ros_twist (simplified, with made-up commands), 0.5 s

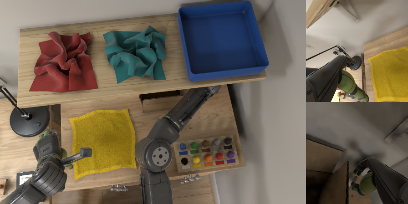R 540 -683 73, 16 -7 -99, 70 -70 16, 28, tips 14 25 124, 24 68 125, 6 68 125, -10 40 66, -21 39 60. L 482 -94 177, 0 0 -100, -100 0 0, 96, tips 15 12 123, 21 -106 124, 4 -106 125, -13 -107 122, -28 -104 102. Base. Camera 230 -273 1044, 27 -17 -95, -50 -87 1

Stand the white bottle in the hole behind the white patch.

right_twist: {linear: {x: 0.000, y: 0.000, z: -0.016}, angular: {x: 0.00, y: 0.00, z: 0.00}}
right_gripper: {position: 0.028}
right_thumb: {thumb_x: 0.000, thumb_y: 0.000, thumb_z: 0.000}
right_index: {index_x: 0.000, index_y: 0.000, index_z: 0.000}
right_middle: {middle_x: 0.000, middle_y: 0.000, middle_z: 0.000}
right_ring: {ring_x: 0.000, ring_y: 0.000, ring_z: 0.000}
right_little: {little_x: 0.000, little_y: 0.000, little_z: 0.000}
left_twist: {linear: {x: 0.000, y: 0.000, z: 0.000}, angular: {x: 0.00, y: 0.00, z: 0.00}}
left_gripper: {position: 0.096}
left_thumb: {thumb_x: 0.000, thumb_y: 0.000, thumb_z: 0.000}
left_index: {index_x: 0.000, index_y: 0.000, index_z: 0.000}
left_middle: {middle_x: 0.000, middle_y: 0.000, middle_z: 0.000}
left_ring: {ring_x: 0.000, ring_y: 0.000, ring_z: 0.000}
left_little: {little_x: 0.000, little_y: 0.000, little_z: 0.000}
cmd_vel: {linear: {x: 0.000, y: 0.000}, angular: {z: 0.000}}
